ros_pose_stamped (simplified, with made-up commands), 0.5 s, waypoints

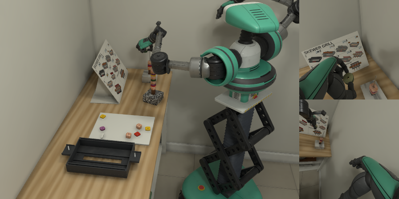R 331 -239 476, 0 0 -100, 100 0 0, 96, tips 15 -12 123, 21 106 124, 4 106 125, -13 107 122, -28 104 102. L 665 131 260, 25 -27 -93, -74 -68 0, 17, tips 17 -25 107, 17 -68 108, 6 -45 62, -10 -42 56, -22 -42 51. Base. Camera -817 1378 1182, 63 -54 -56, -66 -75 -1
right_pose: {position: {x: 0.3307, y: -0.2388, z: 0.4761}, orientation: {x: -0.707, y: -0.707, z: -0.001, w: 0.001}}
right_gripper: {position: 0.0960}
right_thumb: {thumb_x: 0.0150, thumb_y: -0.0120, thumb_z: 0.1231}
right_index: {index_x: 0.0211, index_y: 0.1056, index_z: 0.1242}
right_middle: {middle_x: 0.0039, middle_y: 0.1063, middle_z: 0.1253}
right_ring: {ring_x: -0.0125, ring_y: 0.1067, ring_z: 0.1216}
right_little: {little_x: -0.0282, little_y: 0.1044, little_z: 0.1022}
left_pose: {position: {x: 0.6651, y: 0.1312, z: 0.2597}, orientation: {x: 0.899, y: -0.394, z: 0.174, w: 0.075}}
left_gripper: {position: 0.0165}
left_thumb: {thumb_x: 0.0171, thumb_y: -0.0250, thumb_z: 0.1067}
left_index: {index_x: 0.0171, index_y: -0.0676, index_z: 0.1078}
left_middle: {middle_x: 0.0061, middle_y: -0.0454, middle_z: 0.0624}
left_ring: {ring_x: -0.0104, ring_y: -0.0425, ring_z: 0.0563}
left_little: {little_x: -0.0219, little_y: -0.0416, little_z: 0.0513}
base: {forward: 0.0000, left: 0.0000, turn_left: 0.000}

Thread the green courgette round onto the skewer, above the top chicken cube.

right_pose: {position: {x: 0.3306, y: -0.2387, z: 0.4759}, orientation: {x: -0.707, y: -0.708, z: -0.001, w: 0.001}}
left_pose: {position: {x: 0.6870, y: 0.0773, z: 0.2729}, orientation: {x: 0.890, y: -0.415, z: 0.173, w: 0.077}}
left_gripper: {position: 0.0012}
left_thumb: {thumb_x: 0.0169, thumb_y: -0.0330, thumb_z: 0.1038}
left_index: {index_x: 0.0181, index_y: -0.0596, index_z: 0.1048}
left_middle: {middle_x: 0.0061, middle_y: -0.0446, middle_z: 0.0629}
left_ring: {ring_x: -0.0106, ring_y: -0.0427, ring_z: 0.0560}
left_little: {little_x: -0.0219, little_y: -0.0416, little_z: 0.0505}
